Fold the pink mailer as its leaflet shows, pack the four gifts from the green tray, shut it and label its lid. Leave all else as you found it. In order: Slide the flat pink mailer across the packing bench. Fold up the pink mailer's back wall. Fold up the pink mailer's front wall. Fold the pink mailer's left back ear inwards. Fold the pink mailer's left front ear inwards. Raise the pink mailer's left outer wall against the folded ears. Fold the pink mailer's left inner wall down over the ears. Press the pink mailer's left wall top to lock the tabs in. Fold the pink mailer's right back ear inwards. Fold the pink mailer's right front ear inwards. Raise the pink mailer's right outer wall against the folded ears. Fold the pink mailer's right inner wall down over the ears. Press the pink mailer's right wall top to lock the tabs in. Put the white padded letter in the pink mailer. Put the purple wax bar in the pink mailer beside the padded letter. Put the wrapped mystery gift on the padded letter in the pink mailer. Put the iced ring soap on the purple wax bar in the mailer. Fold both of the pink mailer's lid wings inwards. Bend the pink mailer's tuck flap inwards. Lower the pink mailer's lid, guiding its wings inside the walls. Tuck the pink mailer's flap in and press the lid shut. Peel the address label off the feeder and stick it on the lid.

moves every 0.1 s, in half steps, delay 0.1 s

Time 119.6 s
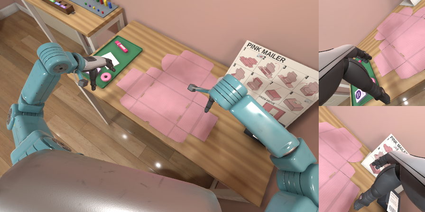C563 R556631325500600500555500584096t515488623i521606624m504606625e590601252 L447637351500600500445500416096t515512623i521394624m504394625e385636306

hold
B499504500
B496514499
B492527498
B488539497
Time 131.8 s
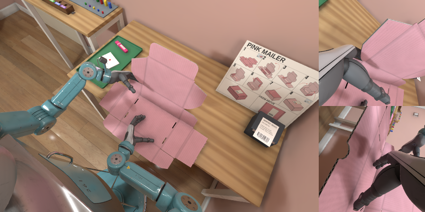C563 R491683312578549539459494591096t515487623i518606623m504607625e524648232 L480654348581519445460450423096t515512623i521393624m505391625e380655307

Ri510502500 L452536432531518491500
Ri510501500 L455548442531520491500m500505501
R502508500494500499500 L458558450533520493500i500499500
L470548462526516496500m498509502
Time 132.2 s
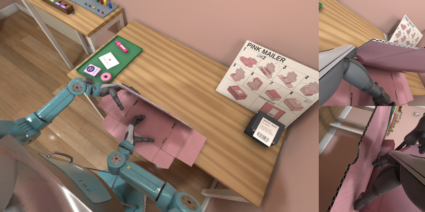C563 R491684312578549539458494591096t515487623i524607624m504607625e524648232 L470663335576528441447473419096t515512623i521395624m506388624e367657296

L487526480m498510502
Ri505500500 L510498513498500498500i500508501m498505501
Ri504499500 L533472546490494498500i500512501
L549462570488490498500m499502501
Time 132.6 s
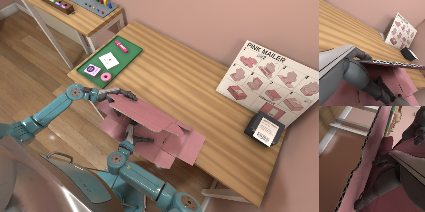C563 R491683312578549539458495591096t515487623i524607623m504607625e524648232 L471664337576528441446476419096t515512623i520403627m504393625e368657297

Rt501501500i503499500 L554472577494490501500i501506498
Ri503498500 L551490569500490502500t500494502i500496500m500503500
Ri502496501 L545504560506492501500t500480504i500504501m500509500
Ri502493503 L538512549507496503500t500499501i500503500m500502500
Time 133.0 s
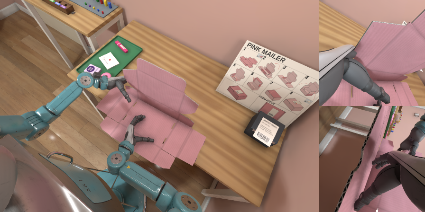C563 R491684312578549539458495591096t515488622i523607623m504607625e524648232 L481660351579528446451475416089t515505625i521406626m504397625e380655307

Rt501501500i501490504 L530518540507498503500t500499499i500501499m500504500
R504506499i501489503 L525520533505498503500t500498498i500500499m500508500
Rt501499499 L520520525t500492499m500511499
Rt501497499 L516520526t500494501i500506500m500502500
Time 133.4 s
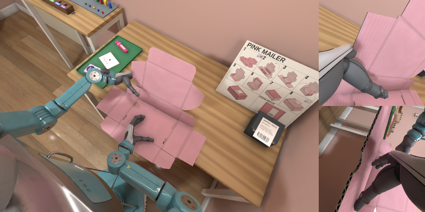C563 R491684312578549539458495591096t515487622i522602625m504607625e523648232 L486664359579531447452477415077t515500624i521409626m504406625e386654311

Rt501496498i502492502 L512522529t501481501i500514500m500506500
Ri501490503 L489516538t500498500i500501500m500501500
Ri501489503 L451506550t500490499i500503500m500506500
Ri502491502 L420496560t499507499i500492500m500501500
